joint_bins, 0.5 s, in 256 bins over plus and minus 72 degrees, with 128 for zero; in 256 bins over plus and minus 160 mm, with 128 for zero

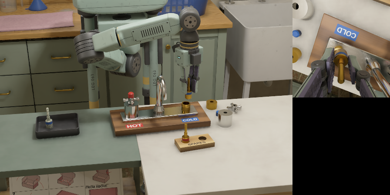R joints 32 117 -65 104 -58 104 -124, 589 196 137, 1 0 -100, 44 -90 0, 22. Torso joints 520. Camera 2087 -123 838, -89 10 -44, 12 99 -2

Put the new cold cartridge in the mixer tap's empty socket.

129 122 130 138 126 127 118 24 128
